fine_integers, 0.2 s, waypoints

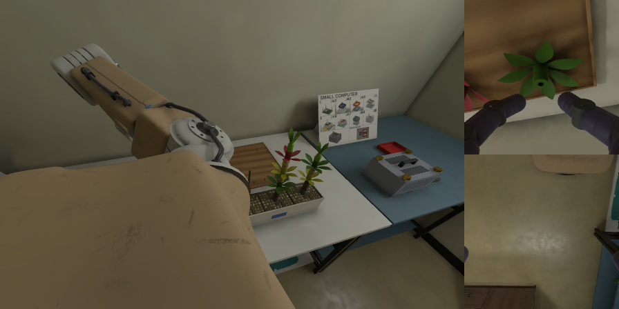R 366 -182 307, 0 0 -100, 0 100 0, 126, tips 0 -74 146, 0 74 147. L -127 738 73, 11 48 -87, -97 23 0, 28, tips 0 23 146, 0 -22 147. Base. Head 77 40. Camera 36 85 616, 17 74 -65, 97 -23 0
36613,-18151,30700,-2,-31401,6,12610,0,-7442,14611,0,7367,14672,-12729,73791,7275,-16716,21245,4465,2814,0,2279,14585,0,-2196,14667,0,0,0,13418,7057

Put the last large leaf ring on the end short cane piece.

36599,-18181,30718,7,-31418,-4,12610,0,-7436,14613,0,7360,14675,-12322,75195,3603,-16653,21266,4469,2362,0,2078,14533,0,-1796,14567,0,13,-7,13403,7060
